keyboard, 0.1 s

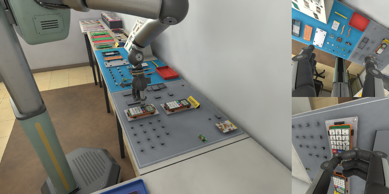R -16 509 684, 12 94 -32, -33 34 88, 0, tips 0 9 143, 23 11 108, 0 11 108, -23 11 108. L -57 128 1159, 0 100 0, 65 0 -76, 126, tips 0 76 145, 23 -74 147, 0 -74 147, -23 -74 147. Base. Camera 557, 0 56 83, 100 0 0

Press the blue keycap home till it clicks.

R> f5 thumb 0 -3 1 L> a1
